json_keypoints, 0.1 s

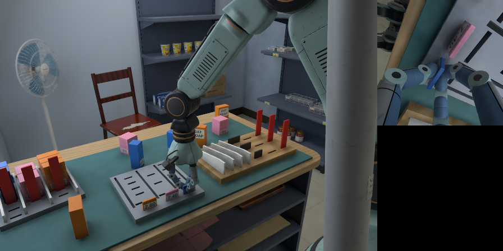R 352 175 906, -2 0 -100, 100 -6 -2, 1, tips 0 -12 146, 6 4 145, -5 4 145. Base. Camera -195 536 1378, 76 -52 -40, -57 -82 -3
{"arm": {"points": [354.3, 175.3, 1026.0, 340.8, 175.8, 906.3, 362.2, 174.5, 905.8], "thumb": [0.0, -12.1, 146.0], "index": [5.7, 4.4, 145.3], "middle": [-5.3, 4.5, 145.2]}, "base": [0.0, 0.0, 0.000]}

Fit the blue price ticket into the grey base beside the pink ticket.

{"arm": {"points": [355.0, 174.9, 1024.9, 341.5, 175.7, 905.3, 361.5, 174.5, 904.7], "thumb": [0.0, -10.6, 145.0], "index": [3.7, 2.9, 143.8], "middle": [-3.3, 3.0, 143.7]}, "base": [-0.1, -0.1, 0.000]}
